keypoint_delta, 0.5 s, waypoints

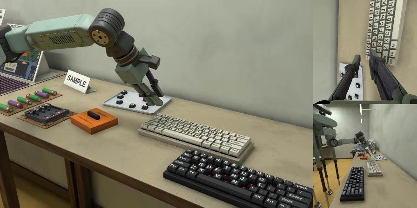R -5 334 852, 46 83 31, -42 51 -75, 21. Base. Camera 436, 0 39 92, 100 1 0

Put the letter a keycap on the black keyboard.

R456493673445529499438517495 B500500500
